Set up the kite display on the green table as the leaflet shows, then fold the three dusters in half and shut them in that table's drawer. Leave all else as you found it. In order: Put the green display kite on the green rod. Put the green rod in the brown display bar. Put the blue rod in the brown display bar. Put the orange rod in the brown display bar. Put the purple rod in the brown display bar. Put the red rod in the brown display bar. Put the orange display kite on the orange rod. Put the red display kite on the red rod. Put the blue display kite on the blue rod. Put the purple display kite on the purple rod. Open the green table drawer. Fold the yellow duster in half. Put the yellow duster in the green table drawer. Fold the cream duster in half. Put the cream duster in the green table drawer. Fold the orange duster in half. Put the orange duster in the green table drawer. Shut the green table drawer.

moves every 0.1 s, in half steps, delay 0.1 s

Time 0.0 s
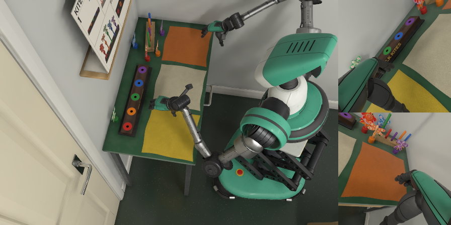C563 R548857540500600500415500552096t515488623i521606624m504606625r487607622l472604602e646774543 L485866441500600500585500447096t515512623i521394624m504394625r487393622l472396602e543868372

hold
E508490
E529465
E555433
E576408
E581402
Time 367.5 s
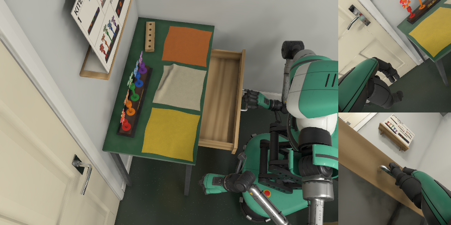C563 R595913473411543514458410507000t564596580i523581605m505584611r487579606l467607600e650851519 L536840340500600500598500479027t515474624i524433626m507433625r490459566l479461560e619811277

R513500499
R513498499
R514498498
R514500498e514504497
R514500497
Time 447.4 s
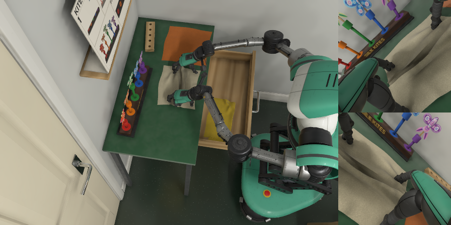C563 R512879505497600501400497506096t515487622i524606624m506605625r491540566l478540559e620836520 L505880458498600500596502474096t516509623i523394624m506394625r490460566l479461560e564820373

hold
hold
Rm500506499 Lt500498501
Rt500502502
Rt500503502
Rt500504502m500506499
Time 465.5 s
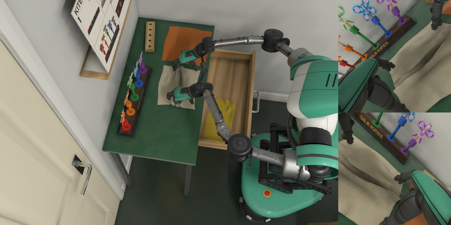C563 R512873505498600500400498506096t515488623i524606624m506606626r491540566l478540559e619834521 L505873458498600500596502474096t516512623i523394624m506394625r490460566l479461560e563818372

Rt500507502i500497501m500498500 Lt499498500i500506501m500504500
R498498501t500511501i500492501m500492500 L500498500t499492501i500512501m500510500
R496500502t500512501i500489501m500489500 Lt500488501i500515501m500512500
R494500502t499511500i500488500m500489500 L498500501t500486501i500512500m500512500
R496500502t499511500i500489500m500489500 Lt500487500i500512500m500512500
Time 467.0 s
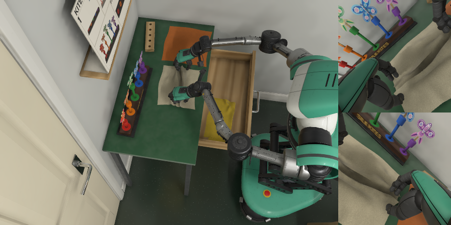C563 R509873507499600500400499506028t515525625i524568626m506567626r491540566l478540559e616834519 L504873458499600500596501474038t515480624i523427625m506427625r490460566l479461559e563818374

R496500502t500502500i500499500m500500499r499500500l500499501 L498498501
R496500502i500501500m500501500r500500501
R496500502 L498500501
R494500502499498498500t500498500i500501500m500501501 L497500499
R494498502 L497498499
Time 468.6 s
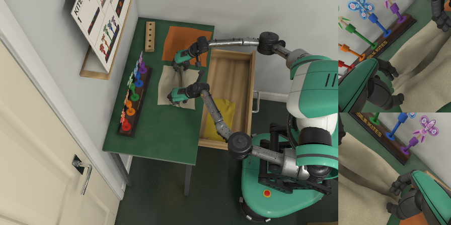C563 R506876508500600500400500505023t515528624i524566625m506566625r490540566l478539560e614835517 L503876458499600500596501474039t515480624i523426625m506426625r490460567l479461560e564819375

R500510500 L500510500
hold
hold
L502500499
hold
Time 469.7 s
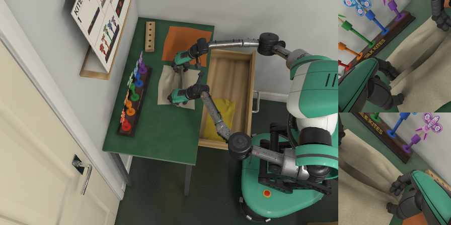C563 R506879508500600500400500505023t515528624i524566625m506566625r490540566l478539560e614836517 L503879458499600500596501474039t515480624i523426625m506426625r490460567l479461560e565821375

R500504500
hold
Lt500501501m501499501
Rt500502500i500498500m500498500 Lt500498501i500502501m501502501
Rt500504500i500496500m500496500 Lt500496500i500504500m500504500
R500506500 Lt500495500i500504500m500505500
Rt500505500i500495500m500496500 Lt500494500i500506500m500506500
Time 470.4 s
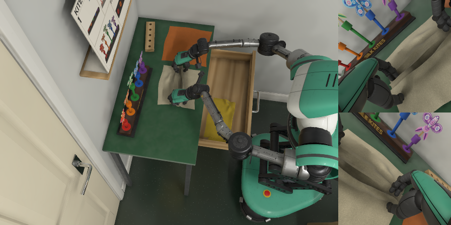C563 R507879508500600500400500505020t515529624i524564626m506563625r490540566l478539560e614836517 L503879458499600500596501474036t515479625i523428625m506428626r490460567l479461560e565821376

R500506500t500506500i500494500m500496501 Lm500505500
Ri500494500m500496501 Lt501493500i500505500m500506500
Rt500507499i500493499m500495500 Lt501492499i500505500m500506500
Rt500507499i500492499m500494499 Lt501496499i500505500m500506500
Rt500506499i500497499m500494499 Li500505500m500506500
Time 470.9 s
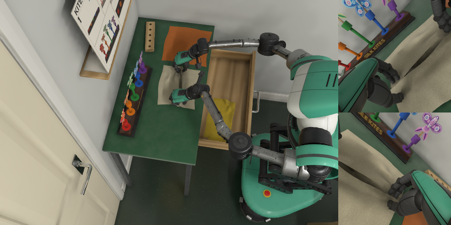C563 R506879508499600500400499506009t515535625i524559626m506557626r490540566l478539560e614836517 L503879458500600500596500474026t514477625i524436626m506437626r490460567l479461560e565821376

R502506499t500504500m500495500 Li500506499m500506499
Rt500504500i499499499m500495500 Li500506500m500506500
Rt500505500m500495500 Li500506500m500506500
Rt500506500m500499500 Li500505500m500506500
Rt500507499 L502504499i500507499m500501499
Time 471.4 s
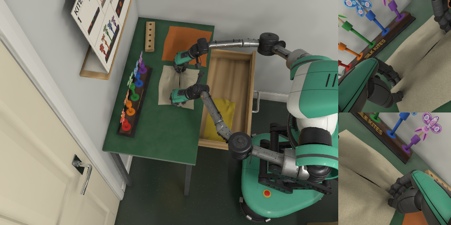C563 R506879508499600500400499505002t515538625i524558626m507552626r490540566l478539560e614836517 L502879458499600500596501474017t515474624i524443626m507442626r490460567l479461560e565821376

Rt500508499 Li500507500
Rt500508497i499497499m499495498r500500499l501500499 Li500506499
R500506500t501513495i499495498m499492496r500500497l501501497 Lt500497500i499503499m499502500r500500499
Rt501517493i499492497m499489495 Lt500491499i498504498m499505499r500500498l500500498
Ri499493498r500500497l501500497 Lt501485497i498506497m499508497r500500497l501500497
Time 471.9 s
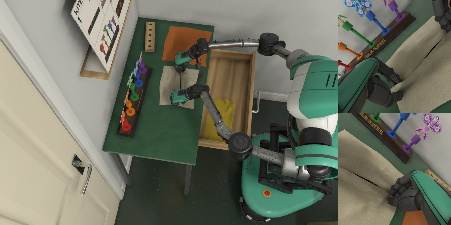C563 R507879508500600500400500505000t515540625i523556625m506552626r490540564l479539558e614836517 L503879458499600500597501474012t515473624i524448626m506444625r490460566l479461560e565821375

R500504500r500500497l501500498 L500506500t501485496i498508497m500508497r500500497
Rl500500498 Li498508498r500500497l501499497
Rr500500497l500500498 Li498507498r500500497
Rr500500497l500500498 Lt500490497i498507498m499506498r500500497l500500498
R500506500l500501498 Lt500489497i498508497m499507498r500500497l500500498
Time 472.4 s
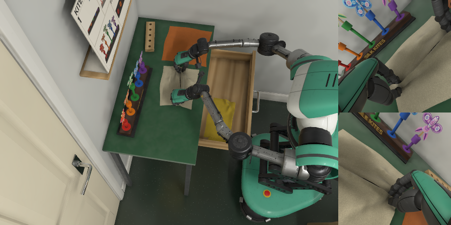C563 R507879508500600500400500505000t515540625i524556625m506551626r491540561l479539555e614836517 L503879458499600500596501474000t516465623i523451625m506449624r490460562l479460556e565821376

Rr500501497l500501498 Ll500500498
Rl500501498 Lt501487496m500507497r500499497l500499498
L501504497l500499498
Rr499501499l500501499 Ll500499498
Rl500501499 Li498508497r500499498
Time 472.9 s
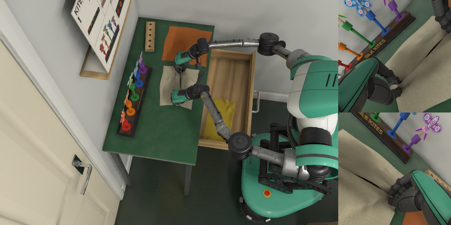C563 R506879508500600500400500505000t515540625i524556625m506551626r491541557l479541552e614836517 L503879458499600500596501474000t516466624i524452625m507450625r490459558l479459553e565821375

Rr499501499 Ll500499499
Rr500502499 Lt500486496m499507497r499499499
Lr499498499
hold
Lm498508497
Lt500485496m498508496
L500506500
hold
Lt500485495i496508497m500508496
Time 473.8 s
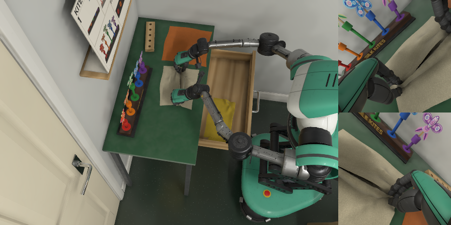C563 R507879508500600500400500505000t515540625i524555625m506551626r490543556l478542551e614836517 L503879458499600500596501474000t516466624i525452625m506451625r490457556l478458551e565821376

hold
hold
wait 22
R501502502 L502502499
R501498502 L502498499
R500492500 L500494500
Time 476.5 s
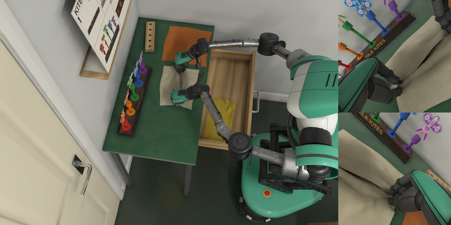C563 R507879507500600500400500505000t515540625i524555625m506551626r490543556l478542551e614836517 L503879458499600500596501474000t516465624i524451625m507451625r490457556l478458551e565821375

R500488500 L500490500
R500482500 L500484500
R500480500 L500480500
R500478500 L500478500
R502480499 L502478499
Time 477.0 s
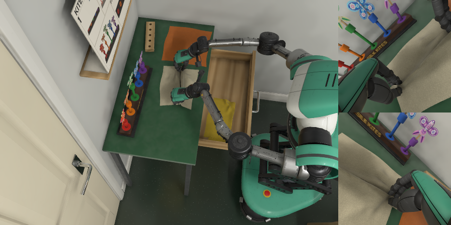C563 R506875508500600500400500506000t515540625i524555625m506551626r490543556l478542551e614835517 L503875458499600500596501474000t516465624i524451625m507452625r490457556l478458551e564820375

R502480499 L502480499
R500484500 L502484499
R500490500 L500492500
hold
L500500500
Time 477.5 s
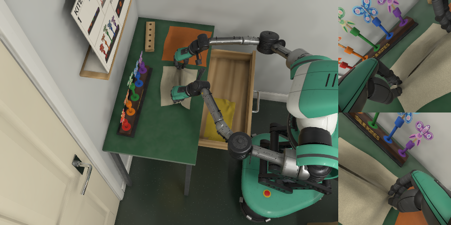C563 R507871508500600500400500505000t515540625i524555625m506551626r490543556l478542551e614834518 L503872458499600500596501474000t516465624i524451625m507452625r490457556l478458551e564818374

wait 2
R500506500
R499510498
R501512497
R501508497
R500504500
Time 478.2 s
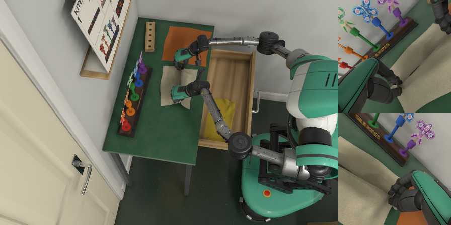C563 R506873507500600500400500505000t515540625i524555625m506551626r490543556l478542551e614835518 L503872458499600500596501474000t516465624i524451625m507452625r490457556l478458551e564818375

hold
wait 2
Rt501514495i499496498m500494497r500500501l500500501
Rt500500498i500505500m500506499r500499502l501498502
Rt500485500i500515501m500517500r500498505l501497505
Rt500479500i500517501m500520500r500498508l501498507
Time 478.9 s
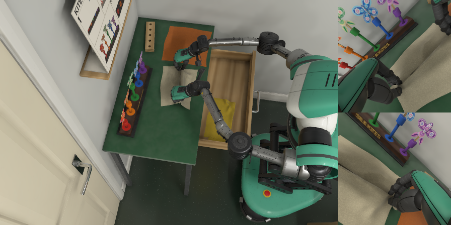C563 R506873507500600500400500505000t515540625i524557625m507552625r490543557l478541552e614835517 L503872458499600500596501474000t516465624i524451625m507452625r490457556l478458551e564818375

Ri500513500m500517500
Rr500499505
Rr500500502l500500502
Rr500500501
hold
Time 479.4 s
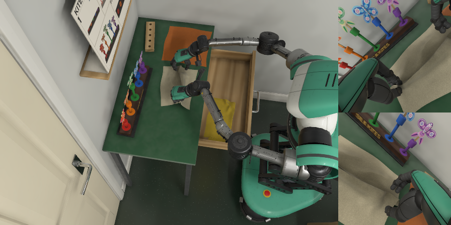C563 R506873507500600500400500505039t515520625i524574625m506574625r490540566l479539559e614835517 L503872458499600500596501474000t516465624i524451625m507452625r490457556l478458551e564818375

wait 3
R502500499
R502502499
R500504500
R500506500
R500508500
R500508500
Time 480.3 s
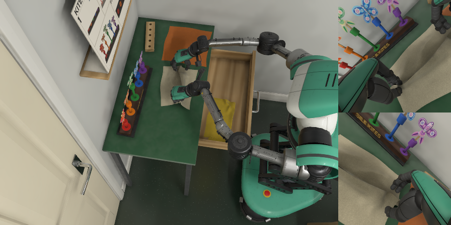C563 R506874507500600500400500505040t515519625i524574625m506574625r490540566l479539560e614835517 L503872458499600500596501474000t516465624i524451625m507452625r490457556l478458551e564818375

R502508499
R502510499
R500510500
R500510500
R500506500
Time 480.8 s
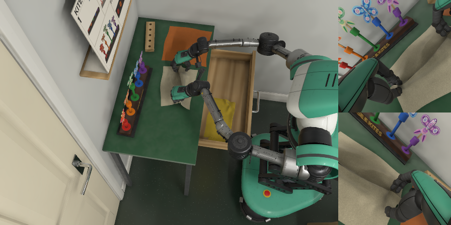C563 R506877507500600500400500505040t515519625i524574625m506574625r490540566l479539560e614836517 L503872458499600500596501474000t516465624i524451625m507452625r490457556l478458551e564818375

hold
hold
R502500499
R502502499
R500504500
R500504500
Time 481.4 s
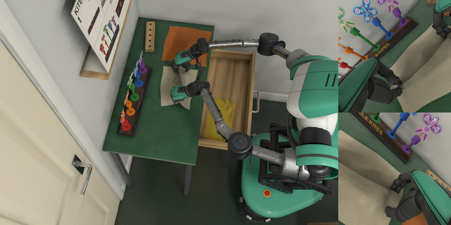C563 R507878507500600500400500505040t515519625i524574625m506574625r490540566l479539560e614836517 L503872458499600500596501474000t516465624i524451625m507452625r490457556l478458551e564818375

R500506500
R500506500
R502506499
hold
hold
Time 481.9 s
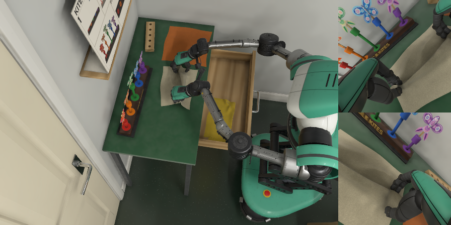C563 R506879507500600500400500505040t515519625i524574625m506574625r490540566l479539560e614837517 L503872458499600500596501474000t516465624i524451625m507452625r490457556l478458551e564818375

Rt500504499i500498500m500498500
R500508500t500506499i500495500m500496500
Rt500506500
R502506499i500495500m500496500
Rt500503500i500495500m500496500
Rt500505500i500494500m500496500
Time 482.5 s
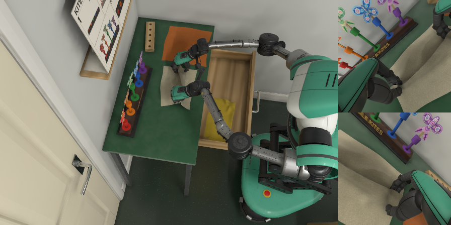C563 R506879507499600500400499506032t515523625i524570626m506570625r490540566l479539560e614837517 L503872458499600500596501474000t516465624i524451625m507452625r490457556l478458551e564818375

R502508499i500494500m500496500
Rt500505500i500493499m500495500
Rt500505500i500498499m500495500
Rt500506500m500495500
R503508501m500495500
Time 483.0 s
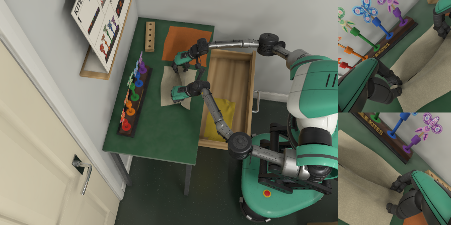C563 R506879507500600500400500506022t515528625i524566625m506563625r490540566l479539560e614837517 L503872458499600500596501474000t516465624i524451625m507452625r490457556l478458551e564818375

Rt500506499m500495500
Rt500507499m500495500
Rt500503499m500495500
Rm500495500
R498506501m500495500
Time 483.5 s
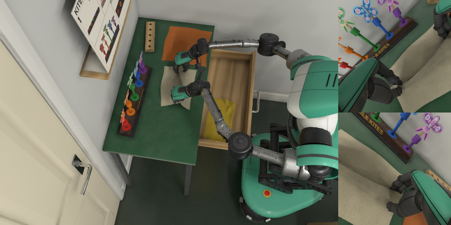C563 R507879507500600500400500505017t515529625i524567625m507556626r490540566l479539560e614837517 L503872458499600500596501474000t516465624i524451625m507452625r490457556l478458551e564818375

Rt500502499m500494499
Rm500494500
Rt500503499i500499500m500498499
R504508500t501508498i499497499m499497498r500500499l500500498
Rt501513497i499494499m499495497r500500497l501500497
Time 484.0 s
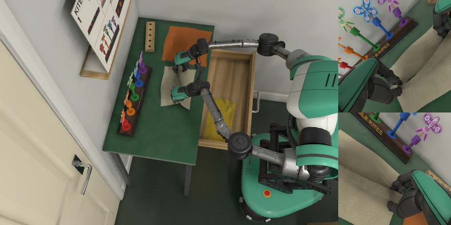C563 R506879507499600500400499505013t515531624i524567625m507552626r490540566l479539560e614837517 L503872458499600500596501474000t516465624i524451625m507452625r490457556l478458551e564818375

Rt501513497i499494499m499494497
Rr500500497l501501497
Ri499495498m499494497r500500497
R503508501t500508497i500496499m500493497l500500498
Rr500500497l500500498
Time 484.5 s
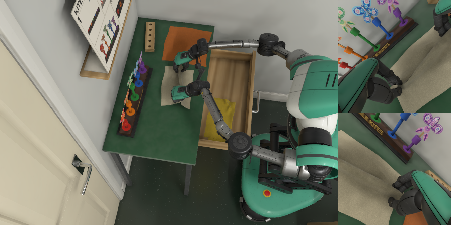C563 R506879507499600500400499505001t517540622i523561624m506551625r490540561l479540555e614837517 L503872458499600500596501474000t516465624i524451625m507452625r490457556l478458551e564818375

Rl500500498
Rr500501497l500501498
Ri500499500l500501498
Rm498492497r499501498
Rr499501498l500501499
Rl500501499
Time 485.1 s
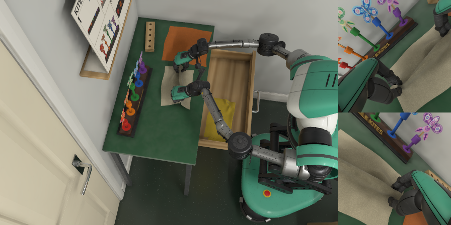C563 R506879507499600500400499505000t517541622i523559624m507551625r490541557l479541552e614837517 L503872458499600500596501474000t516465624i524451625m507452625r490457556l478458551e564818375

Rr500501499
Rt499507498m500493497r500501499
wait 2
R504504500t499508498i500499500m500492497r500501500
R504502500
R503498501t499508497i499498499
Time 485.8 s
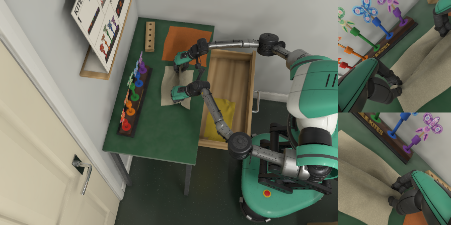C563 R506879507499600500400499505000t518542623i523559624m506551626r490543556l478542551e614837517 L503872458499600500596501474000t516465624i524451625m507452625r490457556l478458551e564818375

R503494501t499509497i499497500m499491496
R502488499m499491496
R500480500i500498500
R502474499t498510496i500497499m498490495 L500494500
R502470499 L500490500
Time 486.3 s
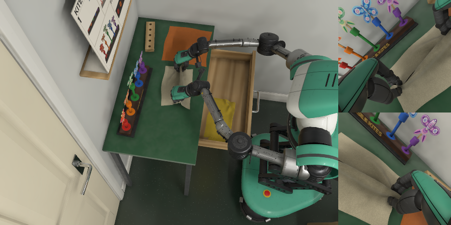C563 R506877507500600500400500505000t518541623i523557624m507550626r490543556l478542551e614836517 L503872458499600500596501474000t516465624i524451625m507452625r490457556l478458551e564818375

R504464498 L500478500
R506458500 L500468500
R506454500 L499458498
R507454497 L499454498
R510454498 L500452500
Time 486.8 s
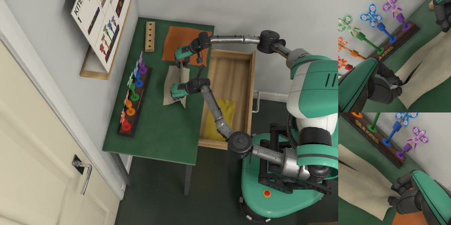C563 R507867507500600500400500506000t518542623i523557624m505548626r490543556l478542551e614833518 L502865458499600500596501474000t516465624i524451625m507452625r490457556l478458551e563815374

R510452498 L500452500e499472503
R510450498 L500454500
R510452498 L497454499
R512456497 L498460501
R510460498 L498464501
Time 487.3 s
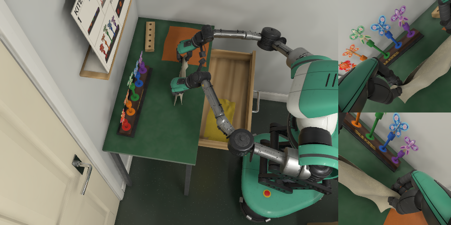C563 R510854507500600500400500506000t518542623i523557624m505548626r490543556l478542551e614829520 L502853458499600500596501474000t516465624i524451625m507452625r490457556l478458551e563809375

R508468499 L500474500
R506476500 L500482500
L500490500
R502496499
hold
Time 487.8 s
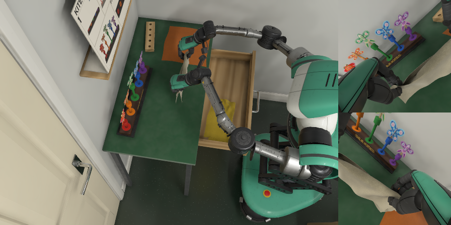C563 R512847506500600500400500506000t518542623i523557624m505548626r490543556l478542551e614827520 L502847458499600500596501474000t516465624i524451625m507452625r490457556l478458551e564806375

hold
hold
hold
hold
hold
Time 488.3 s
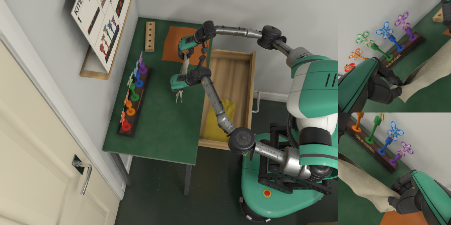C563 R512847506500600500400500506000t518542623i523557624m505548626r490543556l478542551e614827520 L502847458499600500596501474000t516465624i524451625m507452625r490457556l478458551e564806375

hold
hold
hold
hold
hold
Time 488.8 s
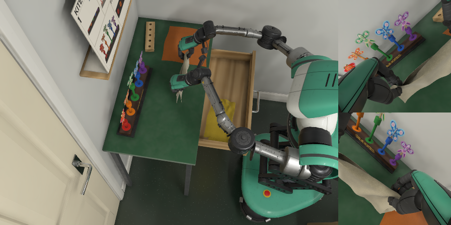C563 R512847506500600500400500506000t518542623i523557624m505548626r490543556l478542551e614827520 L502847458499600500596501474000t516465624i524451625m507452625r490457556l478458551e564806375

hold
hold
R511500506 L513500505
R527500513 L527500513
R544498523 L543498521
R553496528 L554498527
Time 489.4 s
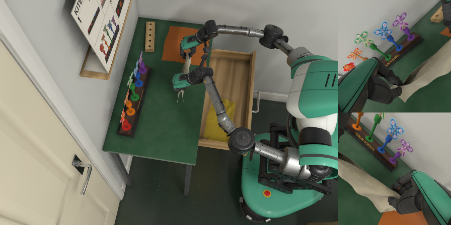C563 R515847508500600500400500505000t518542623i523557624m505548626r490543556l478542551e617827522 L505847460499600500596501474000t516465624i524451625m507452625r490457556l478458551e564806375

R558498530e562480531 L560500530e504492509
R558500530 L560500530499500498500
R559498532500502500500 L560498530
R559498532 L560500530
R560500530 L559500528
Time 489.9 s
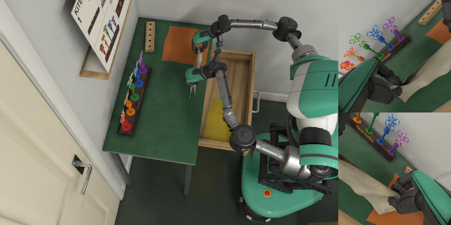C563 R531847516499600500400499506000t518542623i523557624m505548626r490543556l478542551e633822529 L521847468500600500596500474000t516465624i524451625m507452625r490457556l478458551e565805378

R559502528 L560502530
R559502528 L561504527
R559504528 L561506527
R561504527 L560506525e511496521
R561504527 L560506525
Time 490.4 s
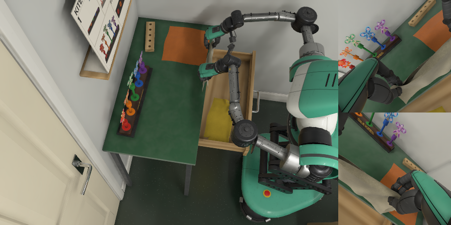C563 R545848523500600500400500506000t518542623i523557624m505548626r490543556l478542551e652810532 L535848475500600500596500474000t516465624i524451625m507452625r490457556l478458551e567806383

R561504527 L560504525
R560506525 L562504524
R560510519 L561510518
R560516510 L561516512
R559522502 L560522504e505506507
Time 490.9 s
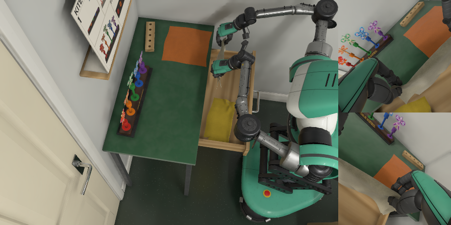C563 R562850529500600500400500506000t518542623i523557624m505548626r490543556l478542551e669792527 L553850481500600500596500474000t516465624i524451625m507452625r490457556l478458551e571806389

R559524497 L559524497e503506501
R561526497 L559526495e503508503
R561526497 L559526495
R559528495 L559528495
R552530496 L557530496
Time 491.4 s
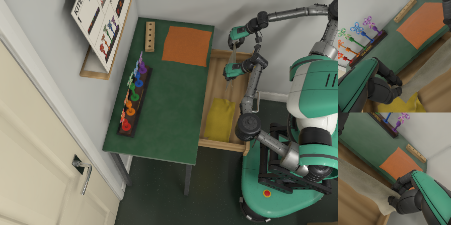C563 R578857529500600500400500507000t518542623i523557624m505548626r490543556l478542551e681783520 L569857481500600500596500474000t516465624i524451625m507452625r490457556l478458551e572809391

R542542496 L543542495
R528554495 L528554495
R522560495 L523560497e504544500
R522560495 L523558497502502499500e508560499
R518548497e494506507 L518548497e509560496
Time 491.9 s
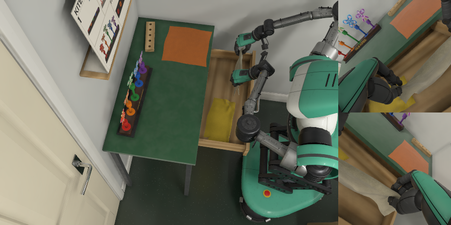C563 R588870528500600500400500506000t518542623i523557624m505548626r490543556l478542551e685781517 L578870480500600500596500474000t516465624i524451625m507452625r490457556l478458551e573816393

R514534497 L512534497e510548498
R508518499 L507518497e506530500
hold
R500500500502500499500
hold
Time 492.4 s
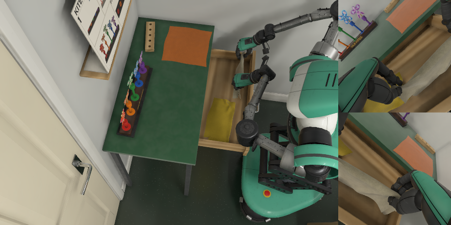C563 R590876527500600500400500506000t518542623i523557624m505548626r490543556l478542551e684782518 L581876479500600500596500473000t516465624i524451625m507452625r490457556l478458551e575826392

hold
R500498500 L500500500
hold
hold
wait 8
R503496497 L504488498
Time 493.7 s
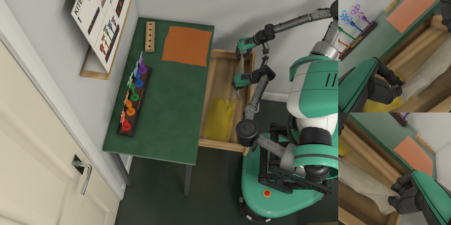C563 R590876527500600500400500506000t518542623i523557624m505548626r490543556l478542551e683782518 L581876479500600500596500473000t516465624i524451625m507452625r490457556l478458551e575826392

R506492493 L505474496500498500500
R508490493 L507468495
R508490493498498501500 L508470494
R506492493 L508472494
R506492493 L506472493
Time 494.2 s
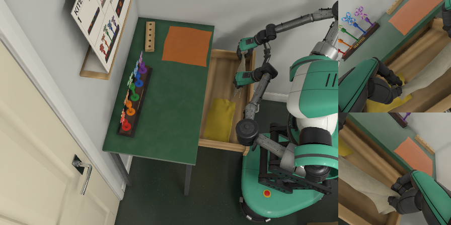C563 R591875526500600500400500506000t518542623i523557624m505548626r490543556l478542551e685781516 L582871478500600500596500474000t516465624i524451625m507452625r490457556l478458551e575824392

L503482497
hold
hold
hold
hold
